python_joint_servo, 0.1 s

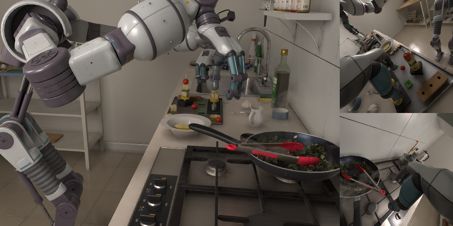R joints 75 74 -31 102 43 -115 80, 627 -655 269, -3 -1 -100, 25 -97 1, 76, tips 21 10 153, 30 106 155, 5 106 155. L joints 98 31 -72 76 113 -87 -80, 752 68 110, 3 -5 -100, 52 85 -3, 28, tips 24 -23 137, 25 -88 135, 8 -55 93. Torso joints 489. Base. Camera 355 -1470 480, 14 94 -32, 99 -15 0
right.servo_j([1.308, 1.286, -0.549, 1.784, 0.757, -2.011, 1.389])
right.gripper.move(0.076)
right.move_thumb(0.021, 0.010, 0.153)
right.move_index(0.030, 0.106, 0.155)
right.move_middle(0.005, 0.106, 0.155)
left.servo_j([1.705, 0.549, -1.262, 1.321, 1.975, -1.512, -1.389])
left.gripper.move(0.028)
left.move_thumb(0.024, -0.023, 0.137)
left.move_index(0.025, -0.088, 0.135)
left.move_middle(0.008, -0.055, 0.093)
torso.move(0.489)
base.move(0.000, 0.000, 0.000)

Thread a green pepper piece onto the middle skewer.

right.move_thumb(0.022, 0.010, 0.153)
right.move_index(0.030, 0.107, 0.155)
left.servo_j([1.683, 0.548, -1.268, 1.317, 1.962, -1.495, -1.405])
left.gripper.move(0.025)
left.move_thumb(0.024, -0.025, 0.134)
